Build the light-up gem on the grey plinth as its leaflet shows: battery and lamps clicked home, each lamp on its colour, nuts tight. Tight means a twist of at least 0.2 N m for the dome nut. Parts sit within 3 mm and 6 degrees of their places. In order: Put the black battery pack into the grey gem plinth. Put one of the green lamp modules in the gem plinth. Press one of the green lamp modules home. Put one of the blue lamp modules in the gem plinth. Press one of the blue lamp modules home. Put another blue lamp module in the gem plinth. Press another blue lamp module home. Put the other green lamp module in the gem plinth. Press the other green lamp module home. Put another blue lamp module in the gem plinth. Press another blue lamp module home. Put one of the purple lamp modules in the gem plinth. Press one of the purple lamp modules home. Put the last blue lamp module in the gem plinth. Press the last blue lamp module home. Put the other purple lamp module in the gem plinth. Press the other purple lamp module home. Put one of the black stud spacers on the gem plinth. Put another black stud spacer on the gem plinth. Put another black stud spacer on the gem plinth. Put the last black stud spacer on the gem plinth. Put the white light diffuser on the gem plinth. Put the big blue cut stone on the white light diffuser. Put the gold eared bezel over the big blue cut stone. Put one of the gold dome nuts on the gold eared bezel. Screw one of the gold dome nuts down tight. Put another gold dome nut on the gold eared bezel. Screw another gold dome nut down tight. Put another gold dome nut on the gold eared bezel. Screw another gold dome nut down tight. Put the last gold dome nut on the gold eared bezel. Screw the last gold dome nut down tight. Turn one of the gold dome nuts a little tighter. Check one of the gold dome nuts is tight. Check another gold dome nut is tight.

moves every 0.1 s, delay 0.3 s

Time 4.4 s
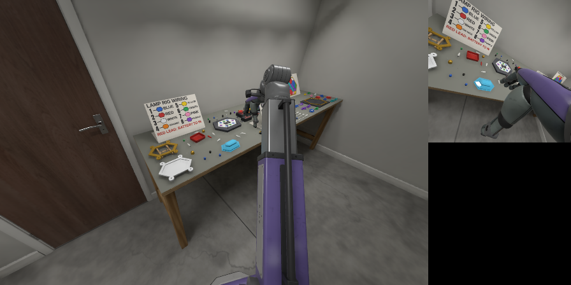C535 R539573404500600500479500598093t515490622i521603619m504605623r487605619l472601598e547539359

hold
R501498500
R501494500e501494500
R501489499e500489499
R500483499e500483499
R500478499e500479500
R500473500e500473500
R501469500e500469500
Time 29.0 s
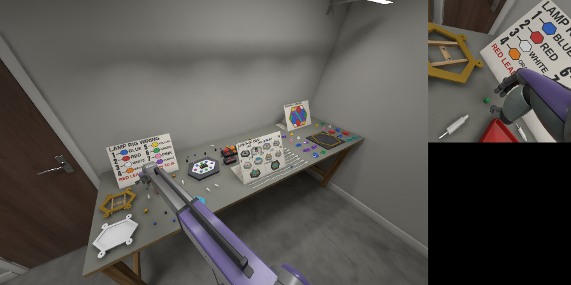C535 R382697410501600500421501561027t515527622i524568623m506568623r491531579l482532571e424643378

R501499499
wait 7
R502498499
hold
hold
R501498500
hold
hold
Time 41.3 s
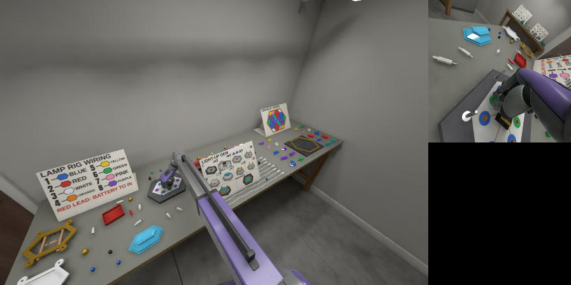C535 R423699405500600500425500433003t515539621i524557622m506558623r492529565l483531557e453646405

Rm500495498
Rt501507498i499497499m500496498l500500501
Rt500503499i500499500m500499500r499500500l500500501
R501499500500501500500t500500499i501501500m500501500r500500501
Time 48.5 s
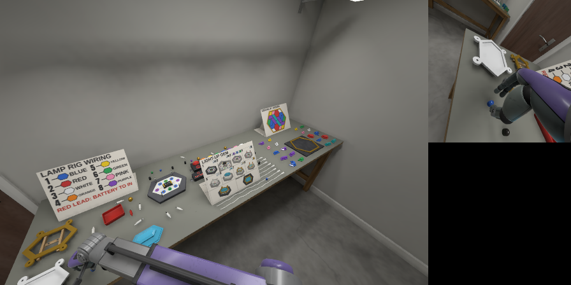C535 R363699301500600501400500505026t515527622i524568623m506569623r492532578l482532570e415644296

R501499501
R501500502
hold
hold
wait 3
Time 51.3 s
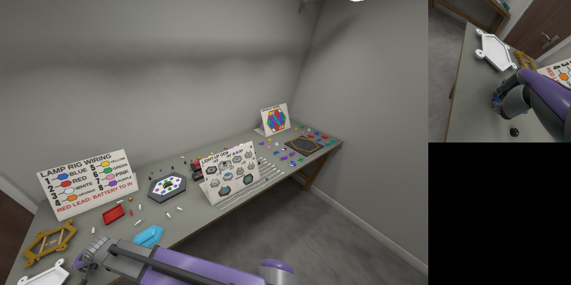C535 R362706301500600500400500505009t515535623i524559622m506559624r492532578l482532570e415651297

Rt501512496i499496499m499492498r500499496l501499497
Rt501514495i499494499m499491497
R501496500r500499496l502499496
R501490501500501500500t500511496i499495499m500493497r500499496l502500496
R504483511500505500500t500509497i499498499m500495497r500499496l502500496
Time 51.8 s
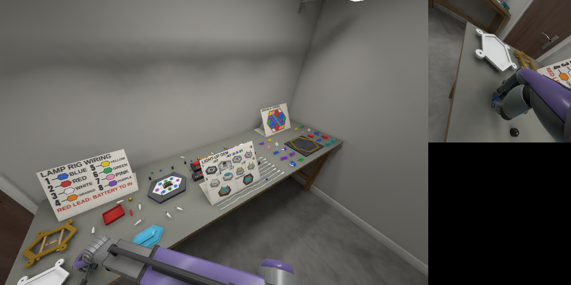C535 R362707301500600500400500505007t516536622i524558622m506558623r492531577l482532570e415651297

R510479527500511500500t500508498i499499500m500495498r500499496l501499496
R515480541500516500500t500507498r500499496l500499497
R518484549500519500500t500508497r500499496l500500498
R519487552500521499500r500499496l500501498
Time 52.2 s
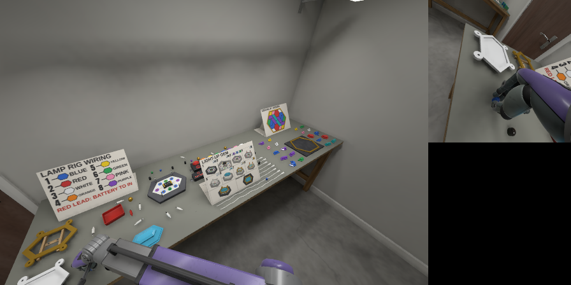C535 R363703302500600500400500507005t516537622i524557622m506558623r492530573l484531564e415648298

R520490553501521499500i500497499r500500496
R520490553501521500500t499509497m500494497l500500498
R520491553501521500500t499510497i499496499m500493497r500500497
R520491554501522500500t500512496i499495499m500492497r500500496l501500499
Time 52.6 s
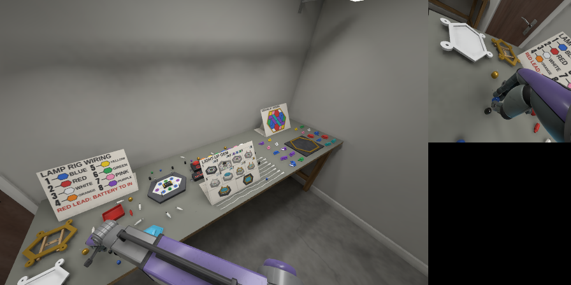C535 R369697320500600499405500530006t516537622i523557622m506558624r492529569l483531560e420643307

R521492554501522499500l501500499
R521493553501522500500
R522494552500521500500t500509496i499498499m499494497
R522494553501521500500t499507498i500499500
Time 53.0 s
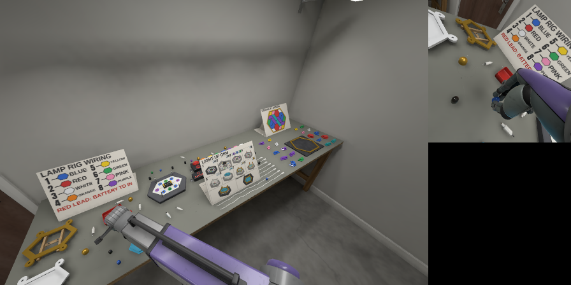C535 R376694340500600499417500555006t515537622i523557622m507558624r492529566l483531558e424640317

R523494553501521499500t499505498m499496498r499501500l500500503
R522495553501522499500i500499500m500496498r499501502l500500504
R523496552501522499500r499501503l500500505
R522497553501522500500
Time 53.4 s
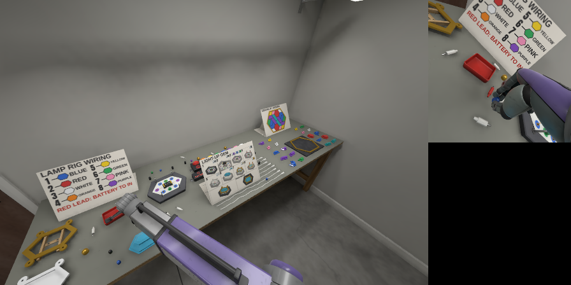C535 R384692360499600499436501577006t515537622i523557622m506558624r493529564l483531557e427638329

R522497553501521500500t500507498
R520499554500521500500t500508497m500495498r500500499
R519500555500521499500t500509497i499498500r500500497l501500500
R517502555501521499500t500508497l501500499
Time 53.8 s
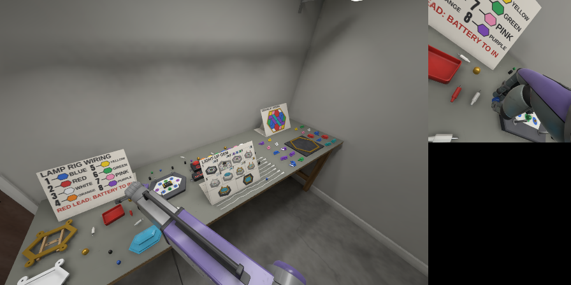C535 R392690380500600499460501592006t515536622i524557622m506558623r492530568l483531561e427637342

R515505553501521499500m499494497r500500496
R513508545501518500500t500509497i500497499r500500496l501501499
R509511532501512500500t500510496m500493497l501500498
R506510517501507500500t500512496i499496499m500493497r500499497
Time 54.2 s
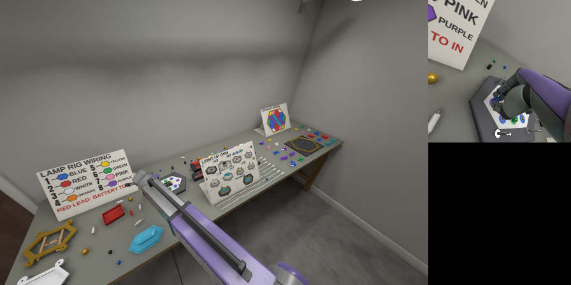C535 R399690401500600499487501599006t515537622i523557622m507558623r492530568l483530560e426637358

R502506506t500511496
hold
Rr499500498
Rt499508497i500497499m500494497
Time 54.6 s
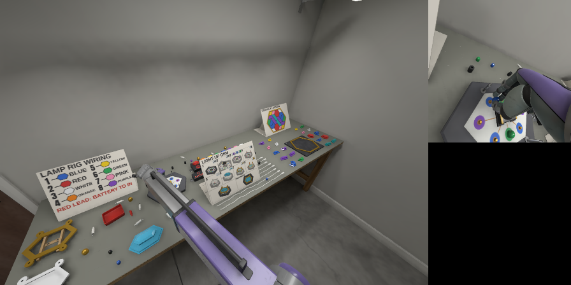C535 R403694415500600499505501600005t515537622i524557622m506558623r492529565l483531558e424641370

Rt499507498m500494498
Rr500500499
R501498499t499508497
Rt500509497
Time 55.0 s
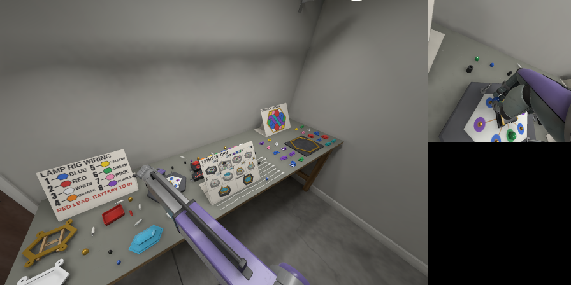C535 R403695415500600500506500600005t515537622i523557622m506558623r492529564l483530557e423642370

R501498498i499498500
hold
hold
Rt500508497
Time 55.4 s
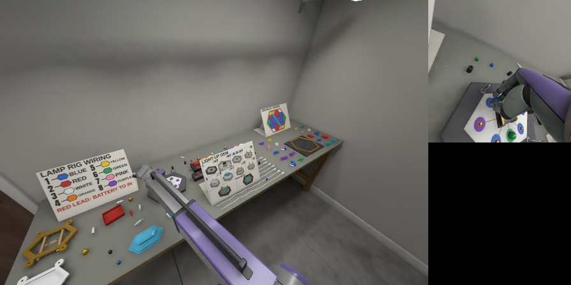C535 R403695415500600500506500600006t515537622i524557622m506558624r492529564l483530557e423641370

Rt500506498i500498500m500495498r499501500l501501502
Rt499505498i500499500m500496498r499501501l501501503
Rr499501502l501501504
Rt499505498r500500502l501500504
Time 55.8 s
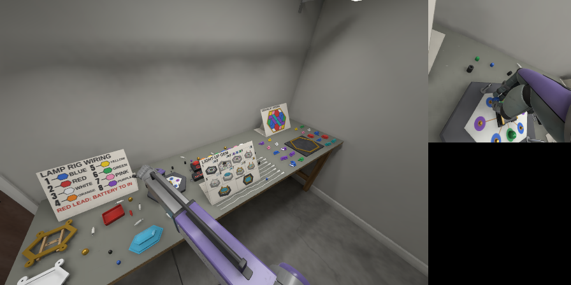C535 R403695415500600500506500600006t515537622i524557622m506558624r492529564l483530557e423641370

Rr500500502l501500504
Rt500505498
Rt500506498
Rt500507498m499495498
R501501500t500508498i499498500r500500497l501500500
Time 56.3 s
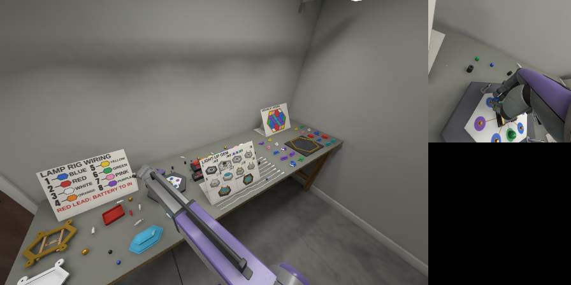C535 R403695415500600500506500600006t515536622i524557622m507558623r492530569l483531561e423641370

R501505501m500494498r500500496l501500499
R501507502
R502507501t500506498m500495498
R502505500
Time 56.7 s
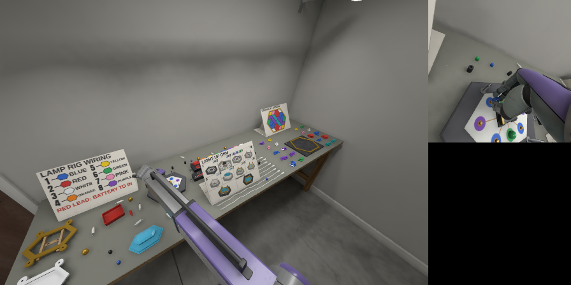C535 R403695415500600500506500600006t515537622i524557622m506558623r492530569l483531562e423642370

R502504500t500505498i500499500m499496498r499500500l501500502
R501502500m500496498r499500501
R501501500500500499500l500501503
Rt500507498
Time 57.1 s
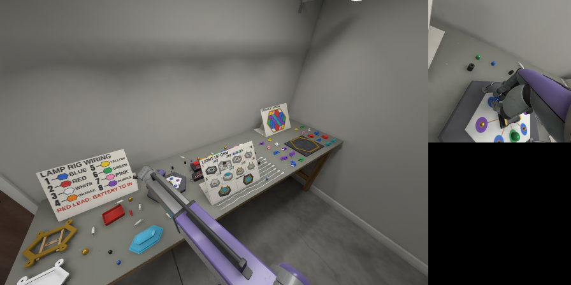C535 R403698415500600500506500600006t515536623i523557622m506558624r492530567l483531560e423644370

Rt500509497i499497499m500495498r500500498l501500500
Rt500511496m499494497r500499496l501500498
Ri499496499l501500497
Rt501513495i499495499m499492497r500500496
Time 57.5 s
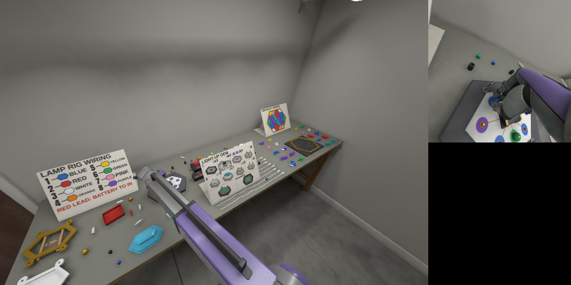C535 R403698416501600500506500600006t515536622i524557622m506558623r492530569l482531562e423645370

R501501500t502520492i499491497m500490495r500500496l501500499
R501502500t502519492l501500499
R501504500t501516494i499493498m500491496
R501506500t501514495i498495499m500493497
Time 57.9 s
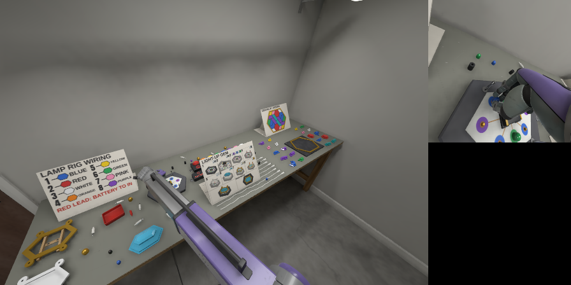C535 R403698416501600500506500600005t515537622i523557622m506557623r492529566l483531559e423645370

R501507500t501512496i498496499m499494498l501500500
R501507500t500510497i499497499m500495498
Rt500508497i499498499m500496498
R501503500t500507498
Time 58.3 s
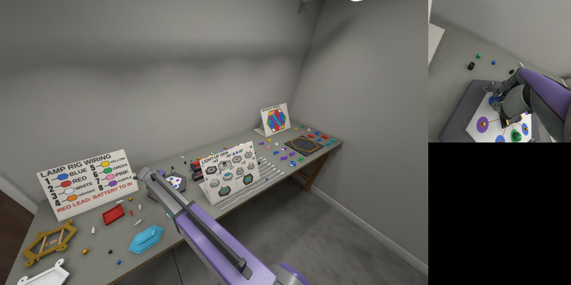C535 R403699416501600500506500600004t515537622i524556621m506557623r492529565l483531557e423645371

R501500500i499499500m500497499l501500502
R501499500t501509497i499497499m500496498
R501498500t501511496i499496499m499494498l501500501
hold
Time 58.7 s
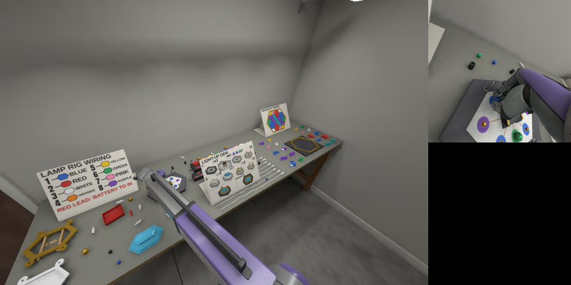C535 R402700416501600500506500600005t515536622i524557622m506557623r492529564l483531557e422646371

Rt501514494i499494498m499493497
Rt501514495l501500500
Rt501511496i499496499m500495498
Rt501513495i499495498m500494497
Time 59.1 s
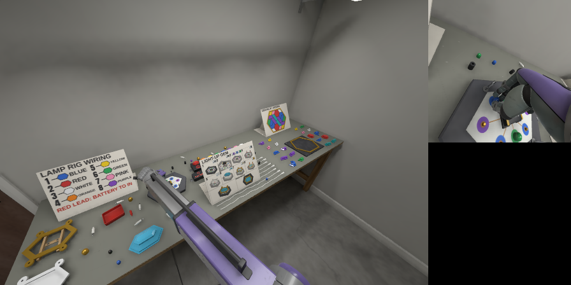C535 R403699416501600500506500600005t515537622i523557622m506557623r492529564l483530557e423645370

Rt500507498i499497499m500497499r500500499
R502499500500501500500t500501500i500499500m500499500r500500501l500500501
Rt500499500i500501500m500501500r500500501l500500501
Rr499500500l500500501
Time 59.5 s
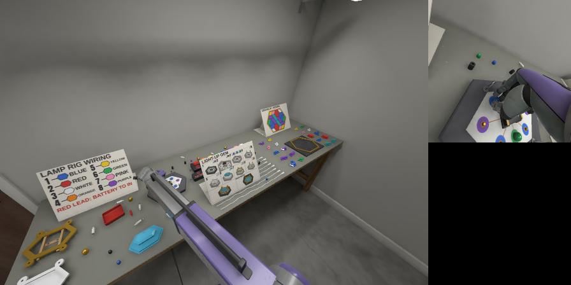C535 R403699416501600500506500600004t515537622i523557622m506557623r492529564l483530557e423645370

R501496499500499501500t500499499i500501500m500501499r500500499l501500500
R501489499i500502500m500502500
R503484495t500495500i500506500m500506500r500501500
R506485487t500492500i500513501m500510500r500500503l500499504
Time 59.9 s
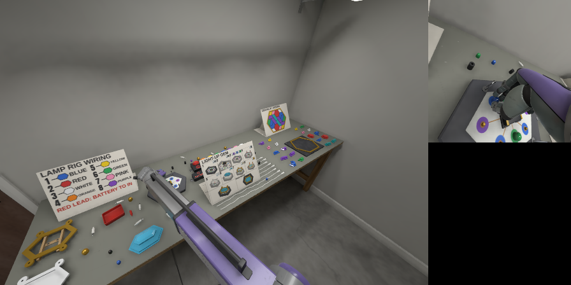C535 R403699416501600500506500600008t515535622i524558622m506558623r492529565l482530558e423645370

R506492483i500510500r499499506l500501509
R505501487i500505500r499501509l500501507
R503508494m501502500
R502511497i500499500r500502505l500501502
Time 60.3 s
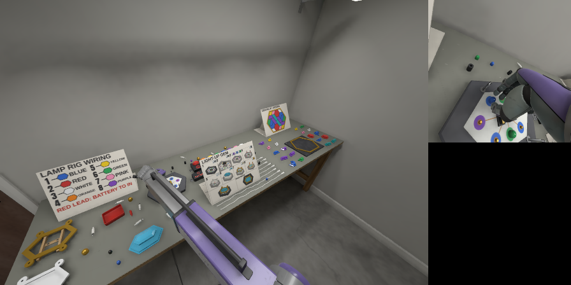C535 R404695414500600500506500600018t515531622i524564622m506564623r492529566l483530558e424642369

R501510497r500501503l500501502
R501512496r500501503l500501506
R501513497l500501505
R501510500i500496500
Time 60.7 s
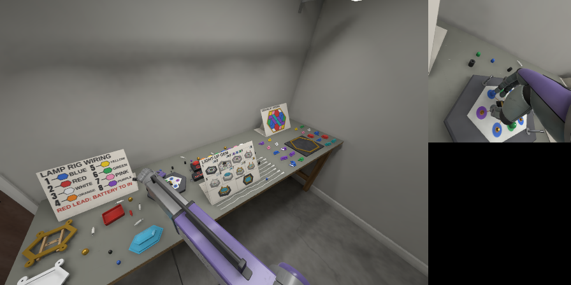C535 R405696411500600500505500600027t515527622i524570622m506569623r492530575l482531565e425643365

R500509500498500499500
R499509499i500494500
R499509496
R501509495i500494500
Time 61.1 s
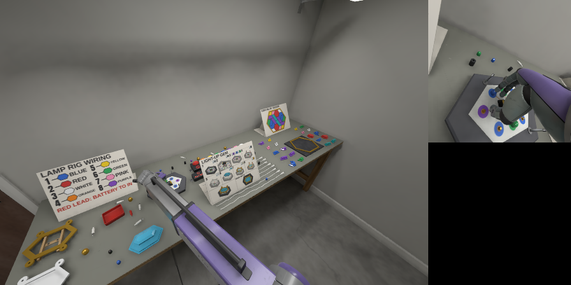C535 R404698410499600502505498600028t515527622i524572623m507569623r492531578l482532570e425645365

R502509496
R503510499i499491499
Ri499490499
R501510500i498489498
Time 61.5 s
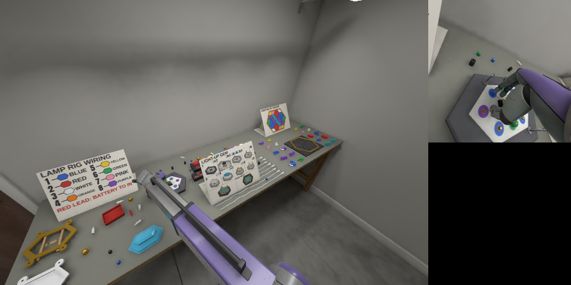C535 R404698410500600502506498600029t515527622i524573623m507569623r492531578l482532570e424645364

R500508500
R500504501i498489498
R501500501i499489498
R501497501i499489498
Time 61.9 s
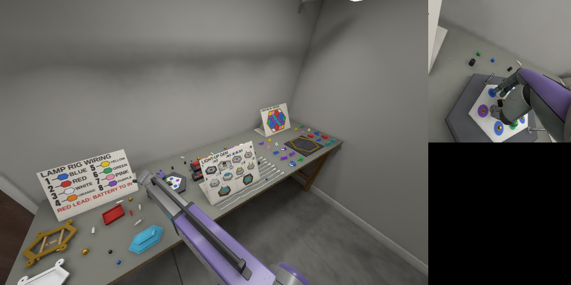C535 R404698410499600502506498600028t515527622i525572624m507569623r492531578l482532570e425645364

R501492500
R501487499
R502487500i500501500
R501491500i501507501
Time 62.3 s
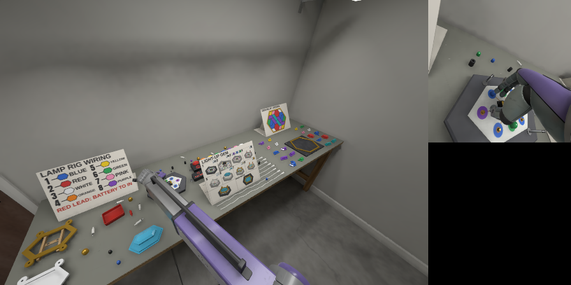C535 R404697410500600501505499600026t515527622i524568623m507569623r492531578l482532570e425644365

Ri501508501
hold
Ri500502501
hold
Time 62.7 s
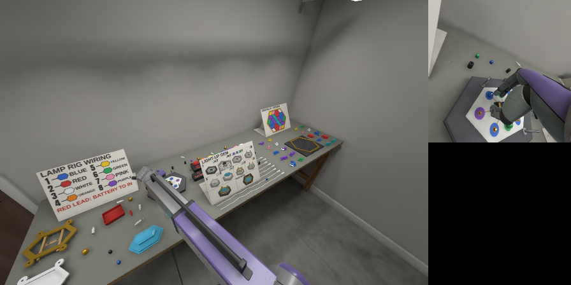C535 R405693411500600500505500600024t515527622i523563622m507569623r492531578l482532570e425640366

hold
hold
hold
R501495494500498500500
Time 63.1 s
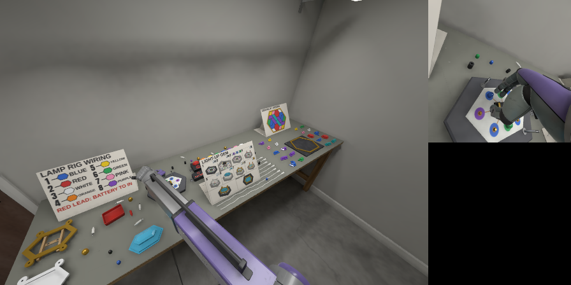C535 R404693410500600500505500600027t515527622i524569623m507569623r492531578l482532570e425640366

R499492487500495500500
R497492472500489500500
R495495460500484500500
R493498450500480500500
R493499448500479501500
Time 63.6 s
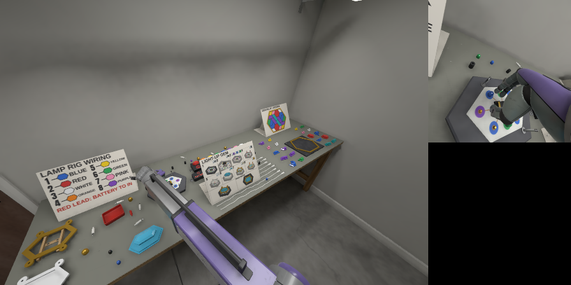C535 R404692409501600500504500600027t515527622i524568623m507569623r492531578l482532570e426639364

R493500448500479501500
R493500448500479501500
R492501448499479500500
R492501447499478500500
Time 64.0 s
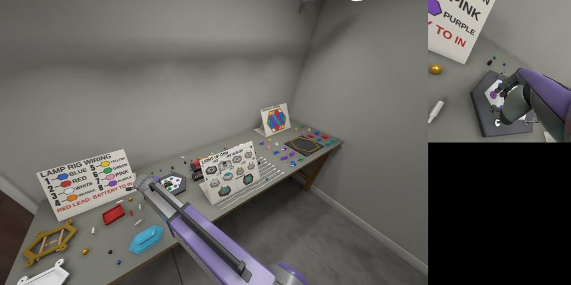C535 R402691392501600500479500598027t515527622i524568623m507569623r492531578l482532570e430638349

R492500448499478500500
R493500448500478501500
R493500449499479501500
R493501449499479500500
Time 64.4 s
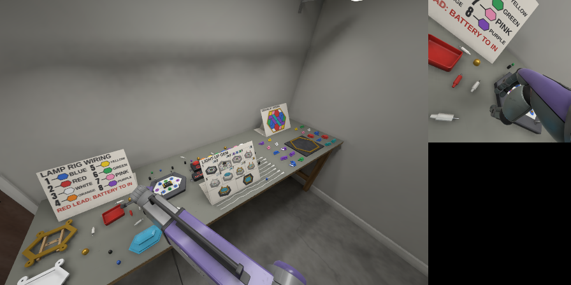C535 R398692372501600500452500588027t515527622i524568623m507569623r492531578l482532570e435638334

R492501448499479500500
R492501448499478500500
R492502448499478501500
R492502449499478501500
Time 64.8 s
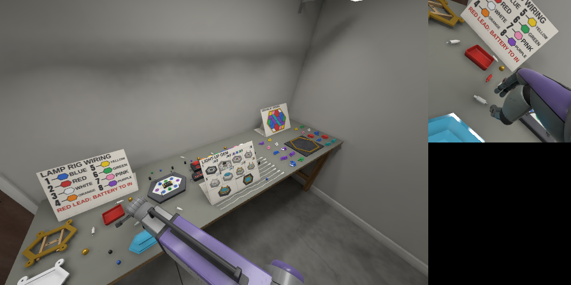C535 R395692352500600501430500571027t515527622i524568623m507569623r492531578l482532570e439639321

R492502448499479500500
R493503449499479500500
R493505450499479500500
R493508454499480500500
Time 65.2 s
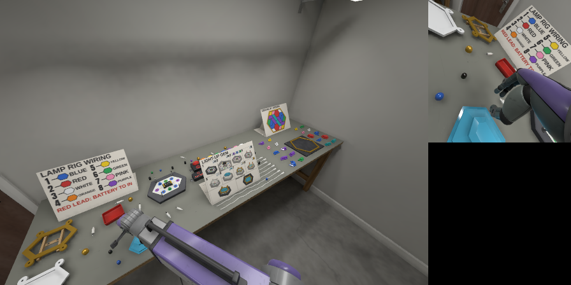C535 R392693332500600501412499548027t515527622i524568623m507569623r492531578l482532570e441639310

R494511465499485500500
R497512477499490500500
R499509490
hold
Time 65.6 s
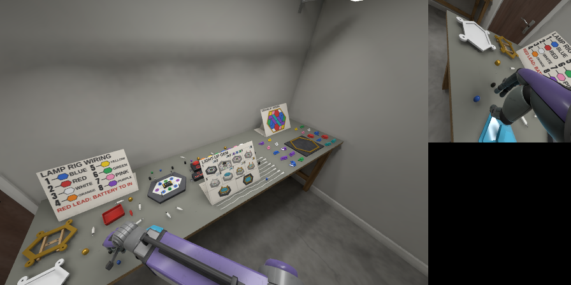C535 R389695313500600501403500523027t515527622i524568623m507569623r492531578l482532570e440641301

hold
R501499500
hold
hold
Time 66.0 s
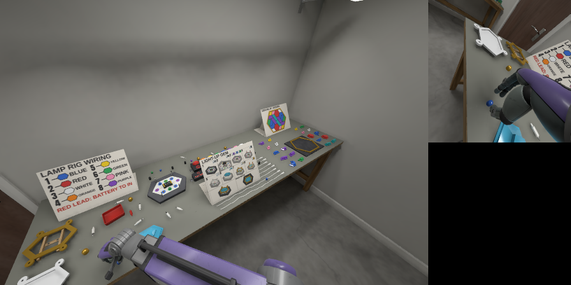C535 R388699307500600501401500514027t515527622i524568623m507569623r492531578l482532570e439644298

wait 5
R501500501
hold
hold
hold
R501503500
R501508500499500501500
R500514501
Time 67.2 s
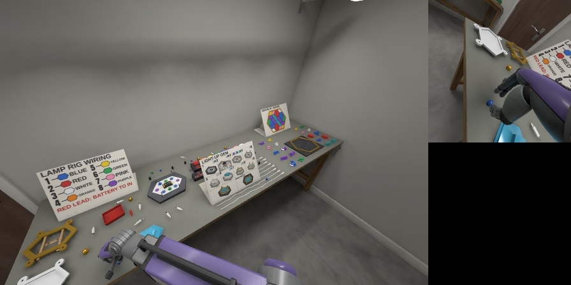C535 R388699307500600500401500514027t515527622i524568623m507569623r492531578l482532570e439644298

R501516501
R501514501
R501511500
R501506500
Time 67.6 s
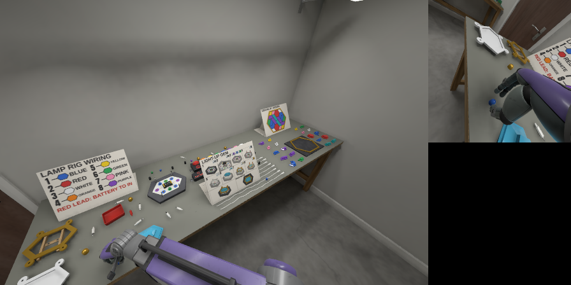C535 R388703307500600499401500514027t515527622i524568623m507569623r492531578l482532570e439646299

hold
hold
hold
Rt500503500i500494499m500497500
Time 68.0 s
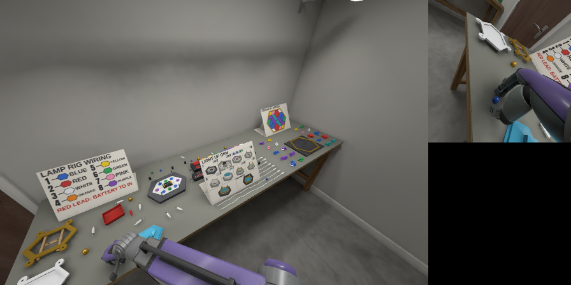C535 R388707307500600500401500514027t515527622i524568623m507569623r492531578l482532570e439650299

Rt500504500i500493499m500495500
Rt500504500
Rt500504500i500497500m500495500
Rt500503500i500498500m500495500
Rt500503500i500498500m500495500
Rt500504500i500497499m500495500
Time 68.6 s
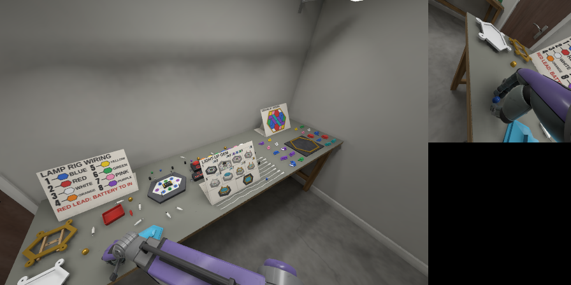C535 R388707307499600500401500514018t515530622i524562622m507565623r492531578l482532570e439650299

Ri500496499
Rt499501500i500498499
Rt500503499i500501501m500498499r500500499
Rt501508497i499500500m499496498r500499496l501500497
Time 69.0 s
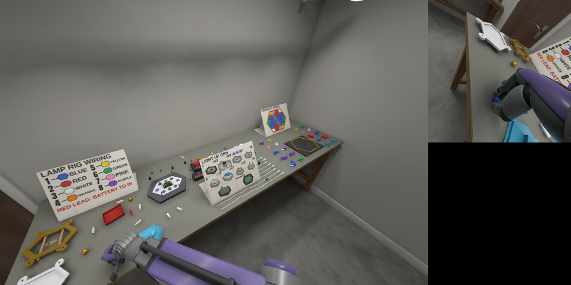C535 R388707307499600500401500514010t516534622i524559622m507559623r492531578l482532570e439650299

Rt501512495i499497499m499495497l501499496
R501496501t501510496r500499496l502499496
R501490501t500509497i499495499m500494498r500499496l501499496
R503481509r500499496l501500496
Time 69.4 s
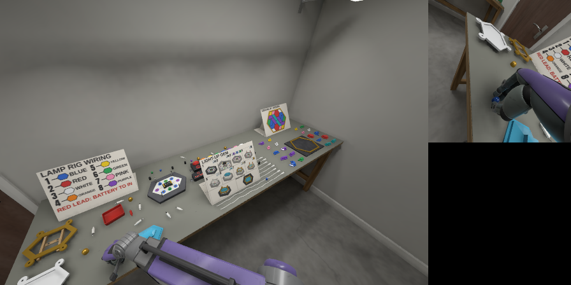C535 R388707307500600500401500514008t516535622i524559622m507558623r492531578l482532569e439650299

R506473522r500499496l501499496
R509469537500501500500m500496498r500499496l501500496
R512471547r500499496l501500496
R513475552500501500500
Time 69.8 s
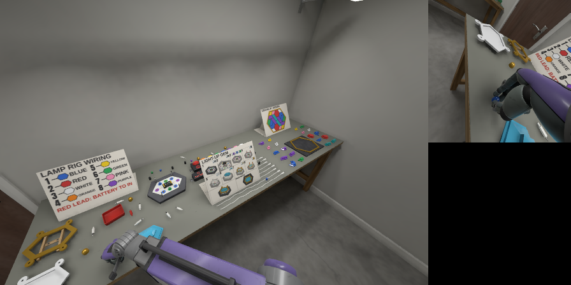C535 R388703308499600500401500514006t516537621i523559622m506556622r492530573l483531564e440648300

R515479555r500499496l500500498
R515481556501502500500
R516484557r500500496l500500499
R516486556
